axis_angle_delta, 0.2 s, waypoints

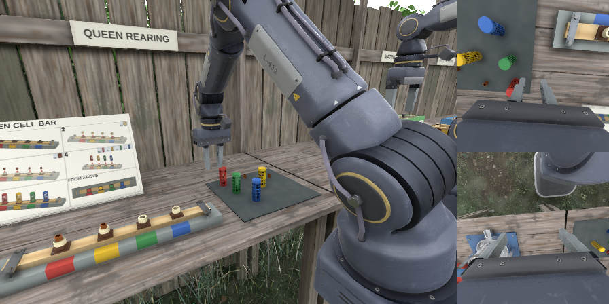R 279 -281 265, 0 0 -100, 0 100 0, 110. L 532 243 105, -1 0 -100, 1 100 0, 32. Base. Camera -71 500 339, 85 -44 -28, -47 -88 -3

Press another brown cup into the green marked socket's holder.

right rotation: 0.88 -0.47 0.00 0.1
left position: 1.9 -5.1 -0.3; rotation: -0.70 -0.71 -0.10 0.3
base: 0.0 0.0 0.0
